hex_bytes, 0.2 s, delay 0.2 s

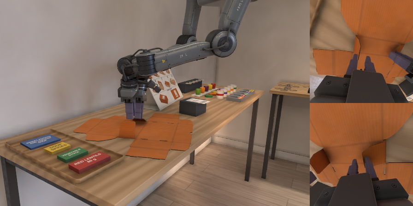R -71 353 1148, -5 97 -26, 18 26 95, 24. L -94 301 1000, 2 99 14, 18 -14 97, 24. Base. Camera 402, 0 24 97, 100 -2 0

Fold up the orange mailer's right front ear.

8008D67067748187FCBE95FA83B86B800800800BE9800800800
